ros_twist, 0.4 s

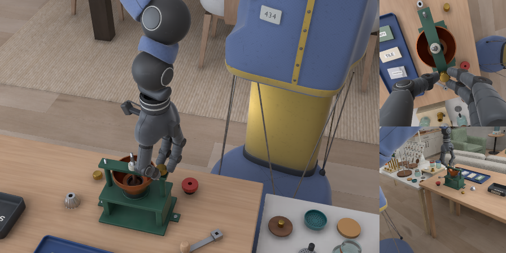R 732 -122 182, -1 0 -100, -98 18 1, 14, tips 0 -18 176, 15 18 178, -15 18 177. Camera 1332 227 925, -68 -31 -67, -41 91 0

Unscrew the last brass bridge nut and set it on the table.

twist: {linear: {x: -0.004, y: 0.006, z: 0.000}, angular: {x: 0.01, y: 0.00, z: 1.88}}
gripper: {position: 0.000}
thumb: {thumb_x: 0.000, thumb_y: 0.000, thumb_z: 0.000}
index: {index_x: 0.000, index_y: 0.000, index_z: 0.000}
middle: {middle_x: 0.000, middle_y: 0.000, middle_z: 0.000}
